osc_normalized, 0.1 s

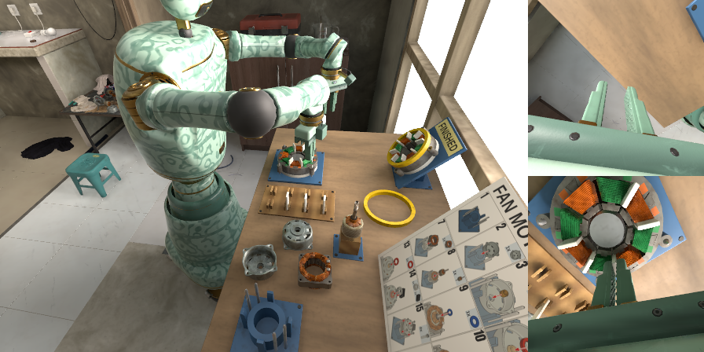R 488 -83 63, 0 1 -100, 38 92 1, 4. L 532 161 100, 0 0 -100, -82 -57 0, 24. Base. Camera 534 -807 593, -20 74 -64, 98 21 -7

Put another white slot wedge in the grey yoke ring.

[0.000, 0.000, 0.000, 0.000, 0.000, 0.000, 0.66, 0.000, 0.000, 0.000, 0.000, 0.000, 0.000, 0.56, 0.000, 0.000, 0.000]
